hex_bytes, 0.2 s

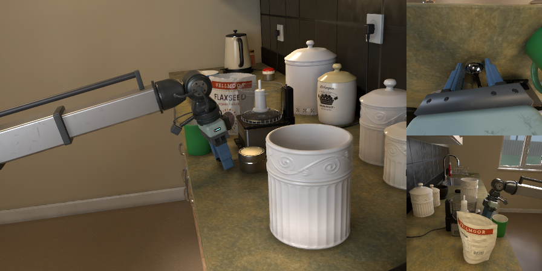R 19 413 1004, 24 97 8, -30 0 95, 48. Camera 433, -3 32 95, 100 9 0

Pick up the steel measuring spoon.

802808803800800800EAB
